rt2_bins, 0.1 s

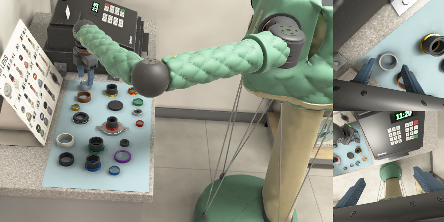R 638 -90 470, 0 0 -100, 0 -100 0, 110. L 797 131 45, 0 0 -100, -65 76 0, 60. Camera 502 1866 1214, -2 -80 -60, -100 -4 8

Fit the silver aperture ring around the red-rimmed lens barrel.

0 128 128 128 128 128 128 0 128 128 128 128 128 128 117
